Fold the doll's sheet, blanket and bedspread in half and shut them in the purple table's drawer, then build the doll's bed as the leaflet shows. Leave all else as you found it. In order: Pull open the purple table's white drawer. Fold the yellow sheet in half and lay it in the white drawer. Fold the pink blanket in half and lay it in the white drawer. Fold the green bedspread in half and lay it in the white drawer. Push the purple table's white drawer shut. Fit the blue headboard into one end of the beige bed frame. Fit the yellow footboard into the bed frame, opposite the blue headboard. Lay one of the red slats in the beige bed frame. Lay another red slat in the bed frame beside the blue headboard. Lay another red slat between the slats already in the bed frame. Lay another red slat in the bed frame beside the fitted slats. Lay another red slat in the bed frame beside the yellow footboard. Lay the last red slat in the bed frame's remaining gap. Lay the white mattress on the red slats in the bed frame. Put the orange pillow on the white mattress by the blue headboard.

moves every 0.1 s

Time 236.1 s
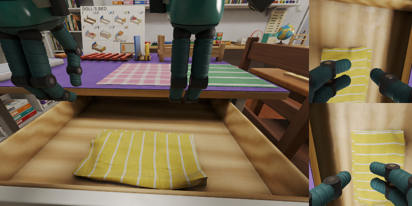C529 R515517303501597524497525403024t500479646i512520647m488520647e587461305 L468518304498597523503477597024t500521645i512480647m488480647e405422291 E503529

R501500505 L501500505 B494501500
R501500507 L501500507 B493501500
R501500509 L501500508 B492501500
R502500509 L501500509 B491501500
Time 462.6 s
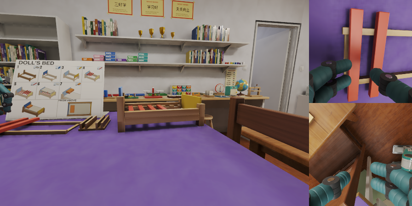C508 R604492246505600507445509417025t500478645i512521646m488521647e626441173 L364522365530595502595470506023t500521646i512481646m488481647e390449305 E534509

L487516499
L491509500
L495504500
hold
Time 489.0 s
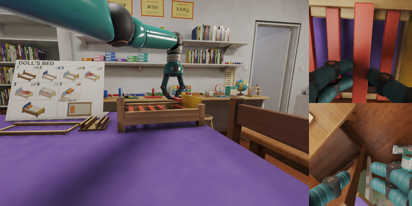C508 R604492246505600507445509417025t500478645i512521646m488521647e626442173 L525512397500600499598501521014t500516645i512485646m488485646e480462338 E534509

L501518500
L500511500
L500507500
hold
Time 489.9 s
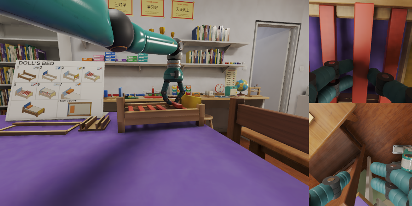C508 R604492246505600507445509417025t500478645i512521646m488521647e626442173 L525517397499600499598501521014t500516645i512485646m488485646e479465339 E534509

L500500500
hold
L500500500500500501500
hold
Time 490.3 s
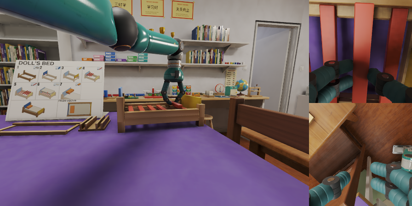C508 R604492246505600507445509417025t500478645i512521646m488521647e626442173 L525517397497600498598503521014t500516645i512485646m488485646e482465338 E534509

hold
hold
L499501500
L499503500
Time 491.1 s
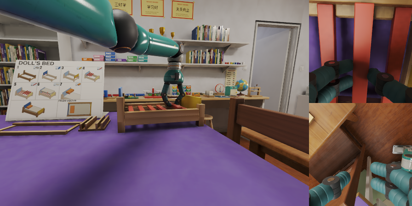C508 R604492246505600507445509417025t500478645i512521646m488521647e626442173 L525520397497600498598503521014t500516645i512485646m488485646e482466338 E534509

L500505500
L500505500
L501505500
L500506500
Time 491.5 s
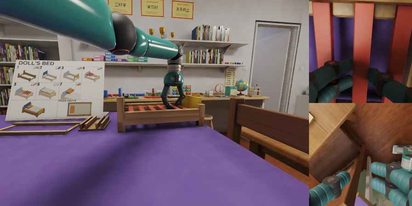C508 R604492246505600507445509417025t500478645i512521646m488521647e626442173 L525522397498600498598503521014t500516645i512485646m488485646e481467338 E534509

L500506500
L500505500
L500504500
L500503500
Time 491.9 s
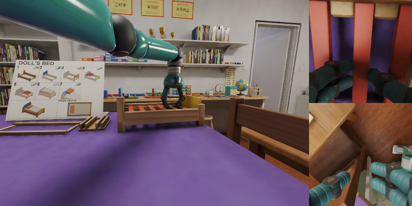C508 R604492246505600507445509417025t500478645i512521646m488521647e626442173 L525524397498600498598503521014t500516645i512485646m488485646e481468338 E534509

L500500500
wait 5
Lt500484493i500511496m500513495
Lt500493497i500505498m500506498
Lt500501500i500499500m500499500
Lt500502500i500498500m500498500
Lt500502500i500498500m500498500
hold
Li500499500m500499500
hold
hold
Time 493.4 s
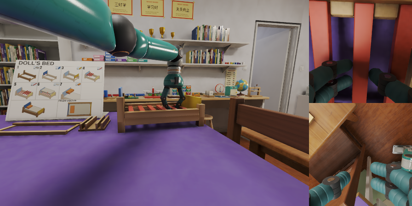C508 R604492246505600507445509417025t500478645i512521646m488521647e626442173 L525524397498600498598503521020t500519645i512482646m488482646e481468338 E534509

L500495500t500501500m500499500
L500489500i500499500
L500485500
L500485500t500501500
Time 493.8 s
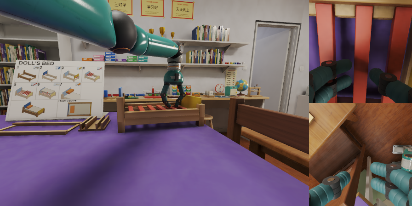C508 R604492246505600507445509417025t500478645i512521646m488521647e626442173 L525519397498600498598503521022t500520645i512481646m488481646e481466338 E534509

L500486500
L500488499
L500492500
L500497500
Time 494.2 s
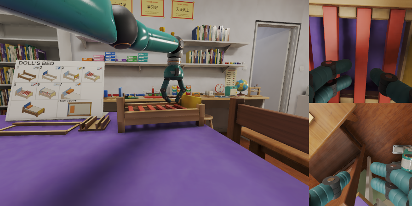C508 R604492246505600507445509417025t500478645i512521646m488521647e626442173 L525515397498600498598503521022t500521645i512481646m488481646e482463338 E534509

hold
hold
R500499500 L500499500
R500495500e500498500 L500494500e504493497
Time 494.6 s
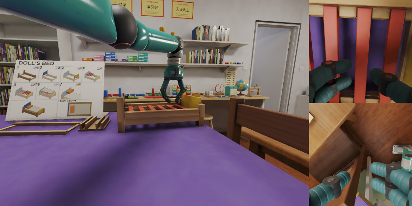C508 R604492246505600507445509417025t500478645i512521646m488521647e626442173 L525515397498600498598503521022t500521645i512481646m488481646e482463338 E534509

R500486500501500500500e500492499 L500484500e508483494
R499478499e500486499 L501475500501500499500e513475490
R499472499501500499500e500481500 L500466500501500499500e536466476
R500472500e499480500 L500452499503500498500e546458466
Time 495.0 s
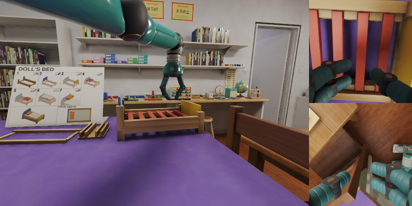C508 R603490245507599509445511417025t500478645i512521646m488521647e625445171 L524510396499600499598501521022t500521645i512481646m488481646e489462331 E534509

R501478500e499482500 L500449498505500498500e526460475
R500481499e499483499 L499448498505500497500e502462487
R499479500e499482498 L497442498506500497500e493458490
R499478500e498482499 L496431497507500496500e491452487
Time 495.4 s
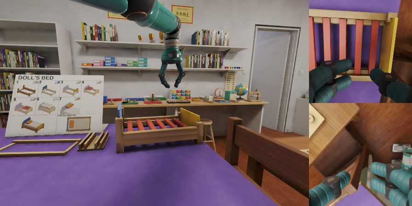C508 R602491244507599509445511417025t500478645i512521646m488521647e624448170 L523496394504600508598495521022t500521645i512481646m488481646e493455322 E534509

R500480500e498484500 L496424493508500495500e489448484
R500485500e498488501 L495429492507500495500e487451483
R500493501499500501500e499496502 L496450493505500496500e477465492
R501503501e501506504 L498482497e483487500
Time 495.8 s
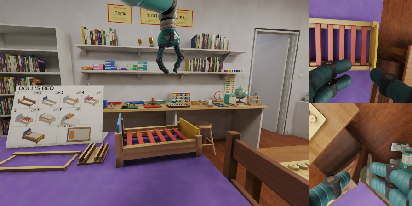C508 R602498243506600508445510417025t500478645i512521646m488521647e623455170 L521482391510598517597486520022t500521645i512481646m488481646e486447316 E534509

R501504502499500501500 Le494498501
hold
hold
hold
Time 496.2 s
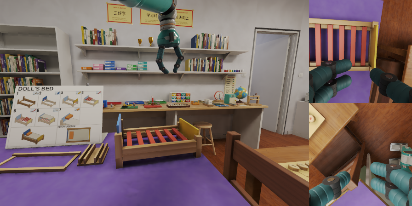C508 R602499243505600507445508417025t500478645i512521646m488521647e623457171 L521483391510598517597487520022t500521645i512481646m488481646e484447316 E534509

L497499500t500505500i500494500m500494500e482501510
L496502500500500501500t500514500i500486500m500486500e464504518
L491505499t500521500i500478500m500478500
L487510497499501501500t500526500i500474500m500474500
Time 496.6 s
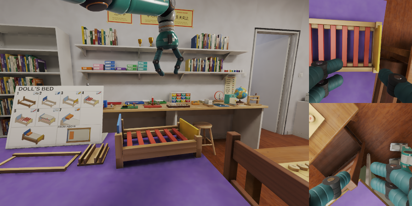C508 R602499243505600507445509417025t500478645i512521646m488521647e623457171 L518485390509598517597488520053t500536646i512466647m488466647e473448322 E534509

L484509496498501501500t500528500i500472500m500472500
L481512495497501501500t500527500i500472500m500471500
L476516494497501502500t500525500i500474500m500473500
L471519494497502503500
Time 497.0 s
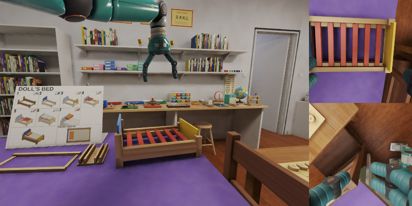C508 R602499243505600507445509417025t500478645i512521646m488521647e623457170 L509491388506599513598491519119t500568646i512432647m488431647e459452326 E534509

L467521493497502503500t500508500i500490499m500491499
L464522492497502502500t500506499
L463522492497502502500t500503500m500499500
L462522492497502503500
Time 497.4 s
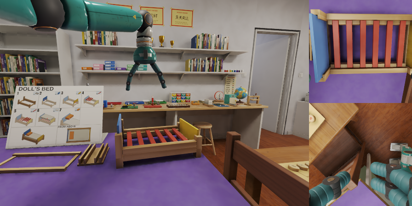C508 R602499243505600507445509417025t500478645i512521646m488521647e623457170 L494501385503600509599496516126t500576646i512426646m488426647e441456328 E534509

L462522491497501502500
L461521491497501502500t500499500
L461520491497501502500
L461519491
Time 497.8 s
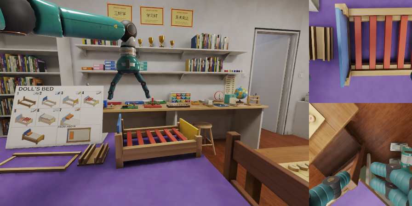C508 R602499243505600507445509417025t500478645i512521646m488521647e623457170 L477510380500600505599499515126t500575646i512426646m488426647e425459326 E534509

L461519491498500501500
L461517491
L460517491499500500500
L459517490499500500500
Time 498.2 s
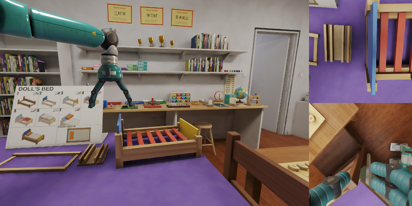C508 R602499243505600507445509417025t500478645i512521646m488521647e623457170 L462517377499600504599500515126t500575646i512426646m488426647e411460320 E534509

L458516490
L458516491499500499500
L458515491
L458515491498500500500
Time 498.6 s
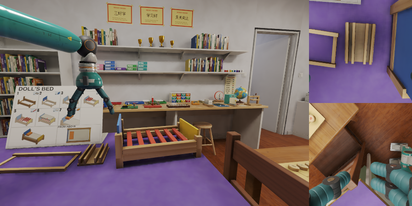C508 R602499243505600507445509417025t500478645i512521646m488521647e623457170 L442524372500600503599500515126t500575646i512426646m488426647e398458312 E534509

L457515490
L457515490
L457514490
L458513490
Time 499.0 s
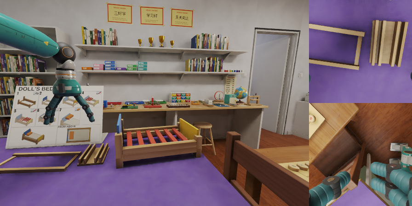C508 R602499243505600507445509417025t500478645i512521646m488521647e623457170 L423531368500600502599500515126t500575646i512426646m488426647e390455304 E534509

L458512490499500500500
L458511489
L458511489
L459510488
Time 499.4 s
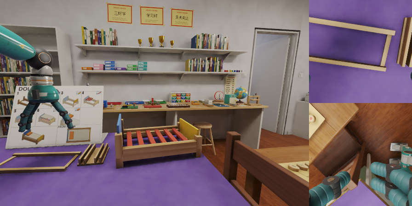C508 R602499243505600507445509417025t500478645i512521646m488521647e623457170 L405536363500600501599500515126t500575646i512426646m488426647e385450297 E534509

L460509487
L460508486
L460508485500501500500
L459507483
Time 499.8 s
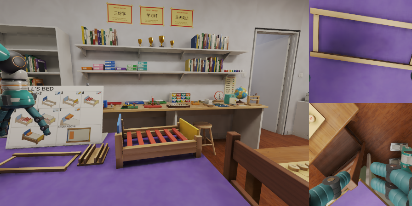C508 R602499243505600507445509417025t500478645i512521646m488521647e623457170 L388540357500600501599500514126t500575646i512426646m488426647e383446291 E534509

L458507479500501500500
L458506476500501500500
L458506474500501500500e494494486
L459505473500502500500
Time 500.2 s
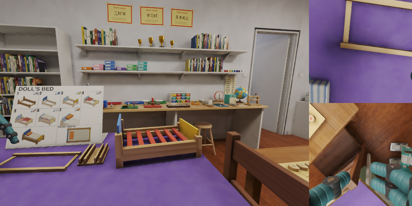C508 R602499243505600507445509417025t500478645i512521646m488521647e623457170 L370542346500600501599500512126t500575646i512426646m488426647e381442285 E534509

L461505472
L462506469500502500500
L464505468
L467505468500502500500
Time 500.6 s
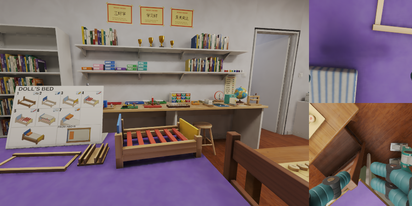C508 R602499243505600507445509417025t500478645i512521646m488521647e623457170 L354545333501600501600499510126t500575646i512426646m488426647e379440280 E534509

L470505467
L473506467
L477506466500501501500
L482506466
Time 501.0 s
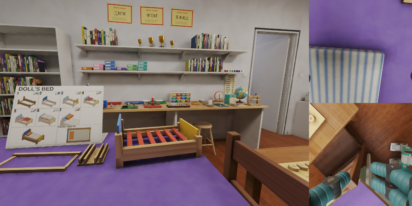C508 R602499243505600507445509417025t500478645i512521646m488521647e623457170 L343547319500600501600500508126t500575646i512426646m488426647e378439275 E534509

L486506464500501500500
L489506462
L491505462e495497479
L493505463
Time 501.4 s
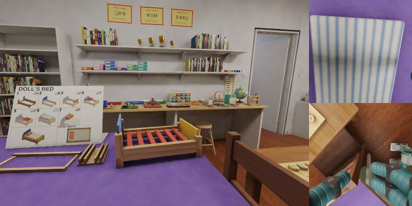C508 R602499243505600507445509417025t500478645i512521646m488521647e623457170 L339550302500600501600500507126t500575646i512426646m488426647e376437267 E534509

L496505466
L498504471
L499503477
L499502482e500497495
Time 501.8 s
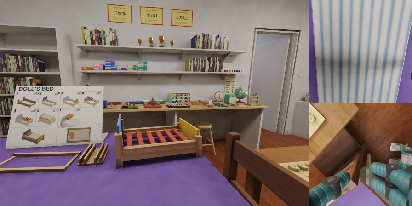C508 R602499243505600507445509417025t500478645i512521646m488521647e623457171 L338551291500600501600500507126t500575646i512426646m488426647e375436260 E534509

L499502488e501497499
L500501492499501500500e501498501
Le501499501
hold
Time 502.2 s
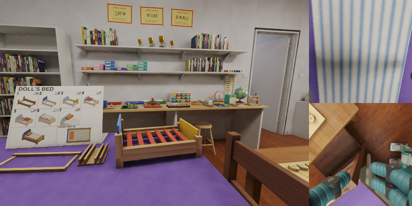C508 R602499243505600507445509417025t500478645i512521646m488521647e623457171 L338552288500600500600500506126t500575646i512426646m488426647e375435260 E534509

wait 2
Lt500502499i500498499m500498499
Lt500509495i500491496m500491496
Lt500518488i500481490m500481489
Lt500524482i500475484m500476484
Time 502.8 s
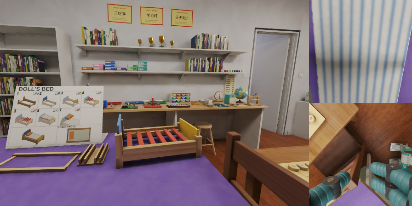C508 R602499243505600507445509417025t500478645i512521646m488521647e623457170 L338552288500600500600500506126t500586639i512415641m488415641e375435260 E534509

Lt500520484i500479485m500479485
Li500487490m500487490
Lt500505495
hold
hold
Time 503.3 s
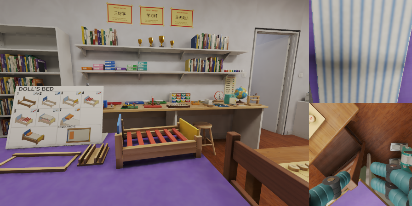C508 R602499243505600507445509417025t500478645i512521646m488521647e623457170 L338552288500600500600500506126t500602626i512398629m488398629e375435260 E534509

L500504500
L500508500
L500511501
L500513501
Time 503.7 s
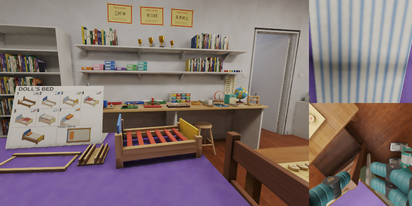C508 R602499243505600507445509417025t500478645i512521646m488521647e623457170 L338555288500600500600500506126t500602625i512398629m488398629e375437261 E534509

L500514501
L500515501
L500514501e501508517
L500512501e506505532
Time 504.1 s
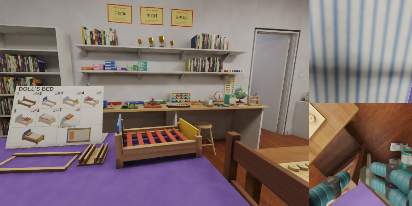C508 R602499243505600507445509417025t500478645i512521646m488521647e623457171 L338561289501600501600499506126t500602625i512398629m488398629e374441266 E534509

L499512500e509507539
L499514500e508511536
L499513500e506512527
L500510501e504509517
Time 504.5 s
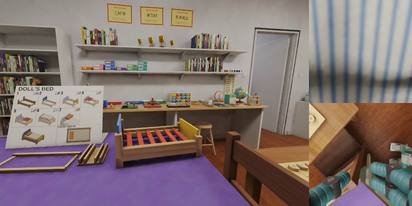C508 R602499243505600507445509417025t500478645i512521646m488521647e623457170 L337566288500600500600500506126t500602625i512398629m488398629e377445280 E534509

L501507500e502506509
Le501502504
hold
hold
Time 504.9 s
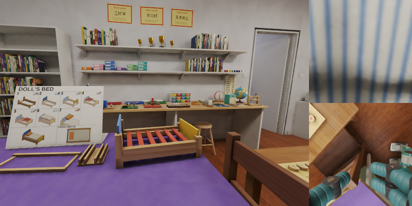C508 R602499243505600507445509417025t500478645i512521646m488521647e623457170 L338568288500600500600500506126t500602625i512398629m488398629e377447283 E534509

L500500500
hold
Lt500499501i500501501m500501501
Lt500491508i500511506m500510506
Lt500488510i500513508m500513508
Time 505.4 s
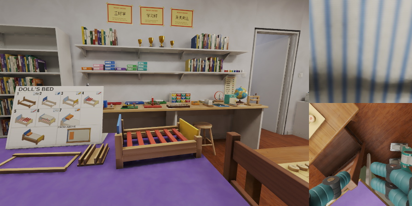C508 R602499243505600507445509417025t500478645i512521646m488521647e623457170 L338568288500600500600500506126t500601627i512400630m488400630e377447283 E534509

Lt500488510i500512508m500512507
Lt500487509i500512508m500511507
Lt500488508i500513509m500512508
Lt500499500i500502501m500501500
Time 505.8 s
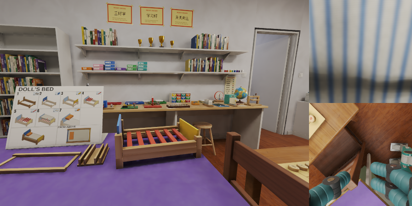C508 R602499243505600507445509417025t500478645i512521646m488521647e623457170 L337568288500600500600500506126t500590636i512412639m488412638e377446282 E534509

Lt500491504i500508503m500506503
Lt500482508i500514505m500513505
Lt500476511i500519508m500518508
hold
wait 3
